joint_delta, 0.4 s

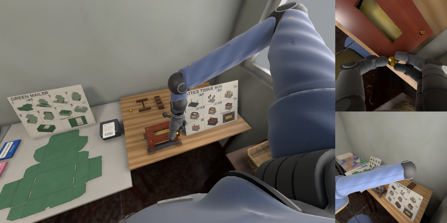R joints 104 43 -124 137 -66 -10 -132, 497 -213 927, 0 0 -100, 65 -76 0, 14, tips 0 -19 158, 15 17 160, -15 17 159. Torso joints 773. Base. Head -19 48. Camera 131 -33 1586, 63 -22 -75, -33 -94 0

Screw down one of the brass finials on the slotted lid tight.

R490502508496494498930486t500505497i500495498m500496499 T503
